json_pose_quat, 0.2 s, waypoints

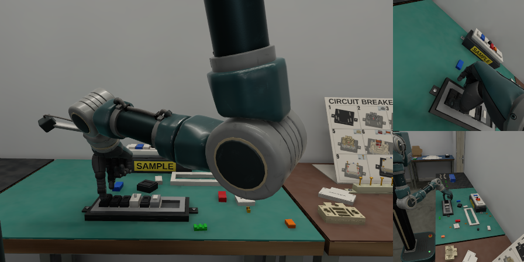R 385 23 44, -1 1 -100, 100 1 -1, 32, tips 14 14 124, 15 78 125, 6 43 74, -10 40 65, -21 39 60. Base. Camera -224 -176 309, 98 -1 -19, -1 -100 2
{"arm": {"position": [0.385, 0.023, 0.044], "rotation": [0.009, -0.705, -0.709, 0.000], "gripper": 0.032, "thumb": [0.014, 0.014, 0.124], "index": [0.015, 0.078, 0.125], "middle": [0.006, 0.043, 0.074], "ring": [-0.010, 0.040, 0.065], "little": [-0.021, 0.039, 0.060]}, "base": [0.000, 0.000, 0.000]}

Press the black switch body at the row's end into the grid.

{"arm": {"position": [0.391, 0.021, 0.051], "rotation": [0.005, -0.705, -0.709, -0.001], "gripper": 0.029, "thumb": [0.015, 0.016, 0.124], "ring": [-0.010, 0.040, 0.066], "little": [-0.021, 0.039, 0.059]}}
